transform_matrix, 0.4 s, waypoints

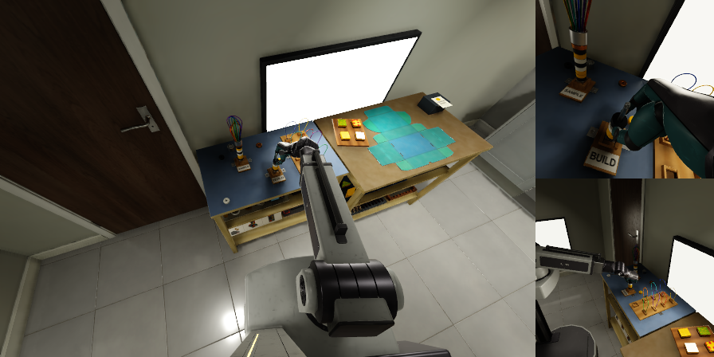R 642 73 112, -6 35 -94, 98 18 0, 9, tips 15 25 122, 15 65 123, 7 33 74, -8 29 66, -17 31 59. Base. Camera 24 166 892, 55 -4 -84, -8 -100 0
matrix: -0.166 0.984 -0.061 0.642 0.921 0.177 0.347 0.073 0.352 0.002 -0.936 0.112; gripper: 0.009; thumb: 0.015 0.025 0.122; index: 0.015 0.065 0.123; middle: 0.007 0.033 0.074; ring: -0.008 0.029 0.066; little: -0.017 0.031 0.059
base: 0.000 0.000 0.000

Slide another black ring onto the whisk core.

matrix: -0.166 0.984 -0.061 0.642 0.922 0.177 0.344 0.073 0.349 0.001 -0.937 0.104; gripper: 0.000; thumb: 0.015 0.029 0.121; index: 0.015 0.063 0.123; middle: 0.007 0.033 0.073; ring: -0.009 0.030 0.065; little: -0.017 0.031 0.060
